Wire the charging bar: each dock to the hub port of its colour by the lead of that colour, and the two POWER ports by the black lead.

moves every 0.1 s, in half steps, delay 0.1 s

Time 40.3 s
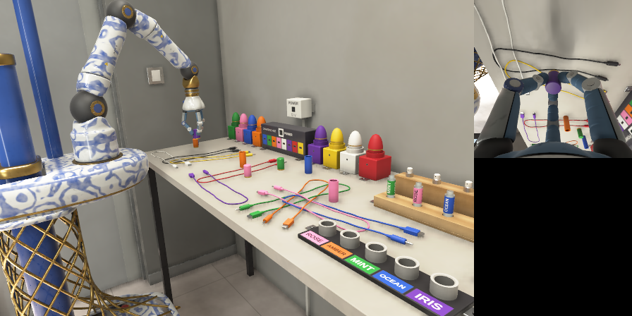C515 R449563608501600499600499501019t500483647i516508647m485509646e404452562

R451504600
R451504598
R451506600
R451510598
R451514598
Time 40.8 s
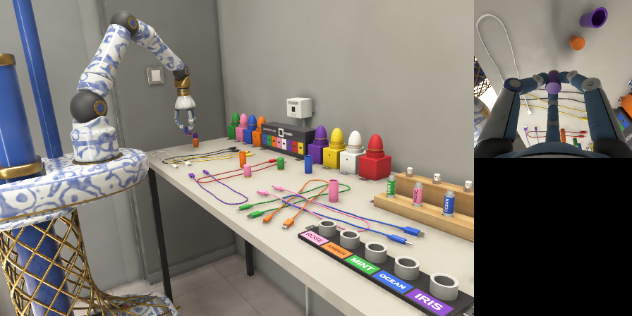C515 R437564632501600499600499501019t500483647i516508647m485509646e402458573

R456528588
R464540574
R480544545
R493538516
R500522500
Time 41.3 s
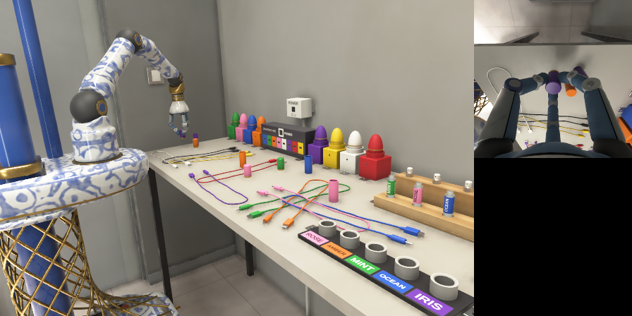C515 R427573653500600499600500501018t500483647i516508647m485509646e400471587

hold
hold
hold
hold
R502512494
R503524488
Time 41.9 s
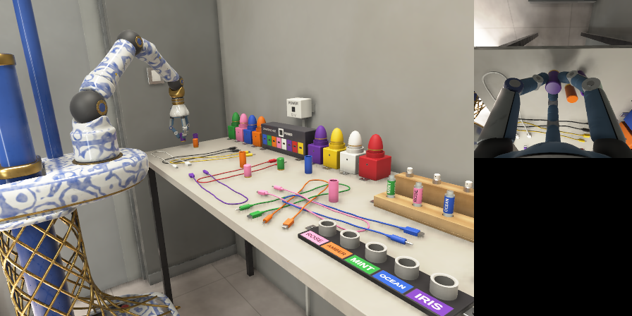C515 R427575653500600500600500501018t500483647i516508647m485509646e400472588

R502530490
R500528496
R500520500
R500510500
R500504498
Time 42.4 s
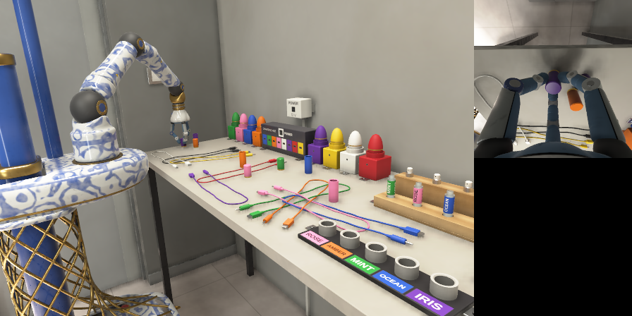C515 R427581651500600500600500501018t500483647i516508647m485509646e401474589

hold
hold
Rt500489500i509505500m491505500
Rt500481498i513507499m488507498
Rt500485495i511507497m489506497
